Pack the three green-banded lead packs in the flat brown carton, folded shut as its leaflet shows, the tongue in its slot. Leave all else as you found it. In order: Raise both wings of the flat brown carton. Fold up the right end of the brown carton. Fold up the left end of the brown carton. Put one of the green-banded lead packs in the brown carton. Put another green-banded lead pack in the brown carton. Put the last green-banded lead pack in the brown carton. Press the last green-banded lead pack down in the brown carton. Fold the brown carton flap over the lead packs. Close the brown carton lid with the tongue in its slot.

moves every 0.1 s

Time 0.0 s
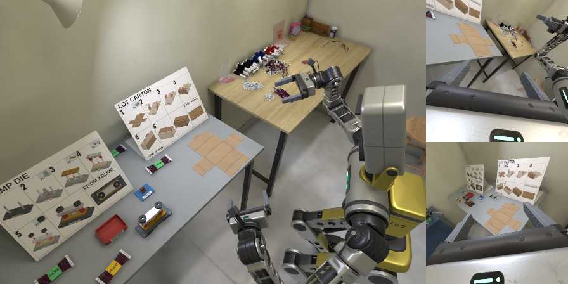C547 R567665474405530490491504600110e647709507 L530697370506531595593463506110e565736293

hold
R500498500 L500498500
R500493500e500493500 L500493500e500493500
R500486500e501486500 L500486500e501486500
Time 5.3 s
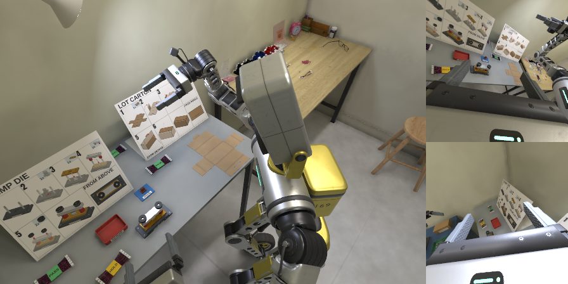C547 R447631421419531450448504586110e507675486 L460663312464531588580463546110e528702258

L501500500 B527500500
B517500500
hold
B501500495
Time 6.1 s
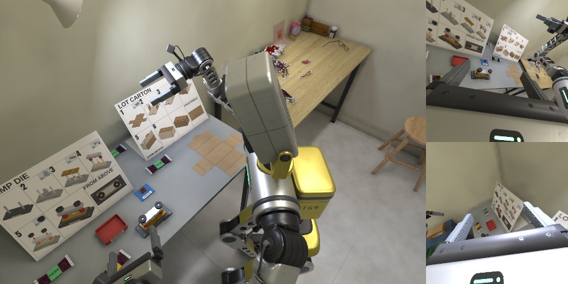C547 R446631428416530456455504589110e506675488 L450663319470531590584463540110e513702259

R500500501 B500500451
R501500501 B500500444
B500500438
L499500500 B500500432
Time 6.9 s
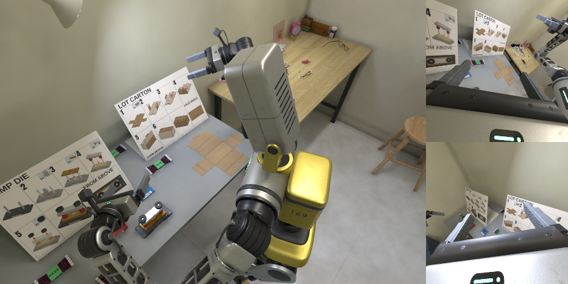C547 R479631468405530493494504600110e556675499 L439663366509531595593463503110e474702284

B500500419
B500500419
B500500421
B500500424
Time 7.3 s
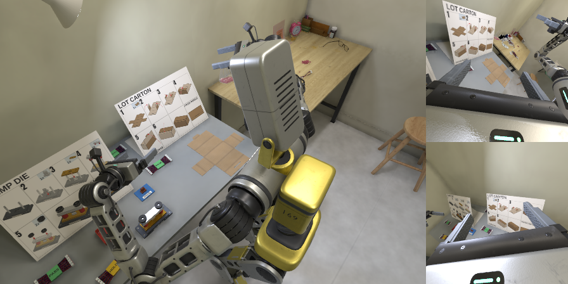C547 R505631483406530516519504598110e588675495 L442663394531531590591463481110e456702307

B500500428
B500500432
R499500500 B500500437
B500500444
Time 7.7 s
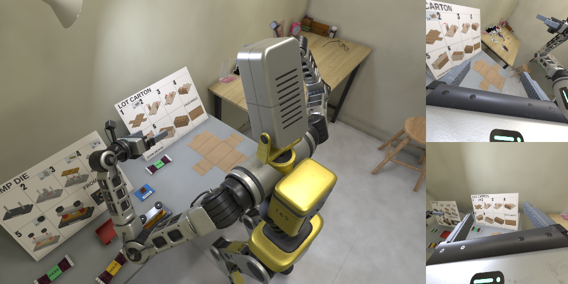C547 R529631491411530535538504592110e613675485 L449663416549531582585463463110e445702329

L500500499 B500500452
B500500460
B500500469
R499500500 L499500499 B500500478
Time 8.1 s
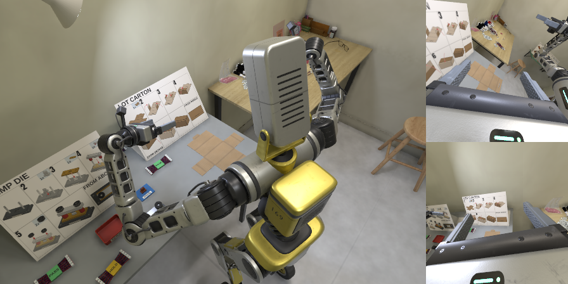C547 R543631493416530545548504588110e627675477 L455663428558531576581463454110e441702343

B500500487
hold
R499500500
hold
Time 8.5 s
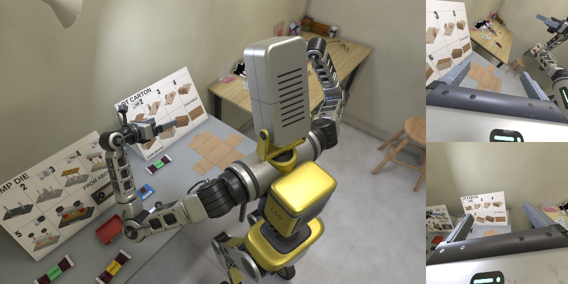C547 R544631494416530546549504587110e629675476 L456663429559531575580463453110e440702345

hold
hold
R490515500495503495460 L504502513490500508480
R479531500490505491460 L507504525480500516500
R475537501489506489467 L506504529477499519500
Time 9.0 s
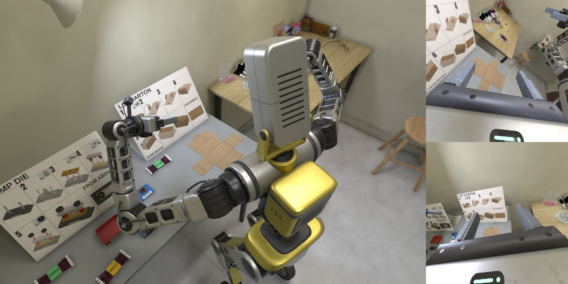C547 R540637493421539546553507585070e626673478 L457664434555547569584466458090e436693351

R476537500489506489500 L506505528477499519500e491458549
R476536498489506489500 L508504527476499519500e497455550
R476537499488507489500 L509505527476500519500e501447545
R476536499488507489500 L509506526477501519500e506443540
